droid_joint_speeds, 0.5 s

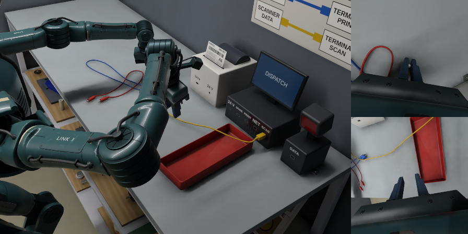R joints 129 64 -113 112 103 -78 48, 453 -270 178, 29 14 -95, 0 -99 -15, 30. L joints 88 4 -94 31 79 -75 78, 693 144 16, 27 12 -96, 74 -66 12, 7. Torso joints 336. Base. Camera -53 -878 754, 52 60 -61, 77 -63 3

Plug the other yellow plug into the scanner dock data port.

[-0.01, 0.01, -0.01, 0.01, -0.02, 0.02, 0.01, 0.73, 0.20, 0.13, -0.01, 0.35, 0.07, -0.14, 0.14, 1.00, 0.008, 0.000, 0.000, 0.000]
